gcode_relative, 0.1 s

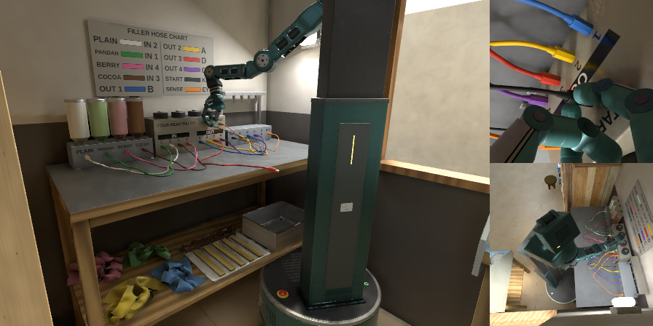R 364 450 133, 32 19 -93, 81 46 37, 19, tips 0 29 106, 10 6 149, -11 7 150. Base. Camera -1028 522 298, 95 -17 -25, -17 -99 1

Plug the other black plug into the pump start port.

G91 G1 X0.5 Y0.2 Z0.4 A0.9 B0.6 C0.0 S19.3
